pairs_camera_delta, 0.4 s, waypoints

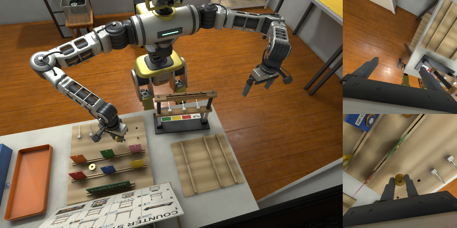R -248 112 909, -3 56 83, -93 -31 18, 27. L 376 -108 868, -3 56 82, -92 31 -24, 110. Base. Camera 898, 3 -56 -83

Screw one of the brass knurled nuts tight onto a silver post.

R: position x=+66 y=-25 z=-30 rotation rx=+0.9 ry=-20.0 rz=-29.1 grip=-27 | L: position x=+0 y=+0 z=+0 | base forward=+0 left=+0 turn_left=+0.0
